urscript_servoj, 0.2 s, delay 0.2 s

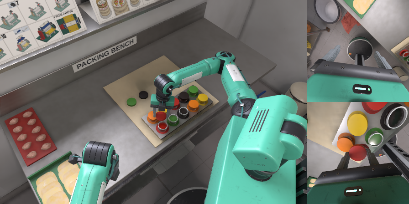R joints 52 68 -54 128 -95 93 -49, 430 -300 97, -3 12 -99, -97 -26 0, 54. L joints 101 40 -84 116 -76 98 -102, 482 135 261, 0 0 -100, 0 -100 0, 110. Torso joints 640. Base. Camera 261 348 1083, 19 -57 -80, -94 -35 3
servoj([0.9083, 1.1907, -0.9503, 2.2397, -1.6641, 1.6205, -0.8638]) # right
rq_move(129) # right
servoj([1.7692, 0.6902, -1.4646, 2.0295, -1.3293, 1.7096, -1.7769]) # left
rq_move(0) # left
set_torso([0.640])
set_base([0.000, 0.000, 0.0000])

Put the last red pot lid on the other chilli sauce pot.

servoj([0.8773, 1.1618, -0.9712, 2.2971, -1.6978, 1.5987, -0.7878]) # right
rq_move(152) # right
set_base([0.000, 0.000, -0.0002])
